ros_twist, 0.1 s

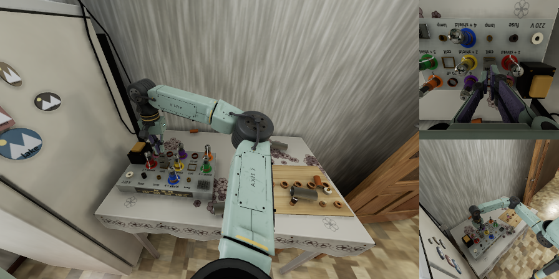R 587 384 164, 0 -1 -100, -25 97 -1, 4. Base. Head 20 38. Camera 237 30 565, 74 27 -62, 34 -94 0

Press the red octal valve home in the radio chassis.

twist: {linear: {x: -0.008, y: 0.037, z: 0.042}, angular: {x: 0.00, y: 0.00, z: 0.00}}
gripper: {position: 0.007}
cmd_vel: {linear: {x: 0.000, y: 0.000}, angular: {z: 0.00}}
head: {pan: 0.00, tilt: 0.00}
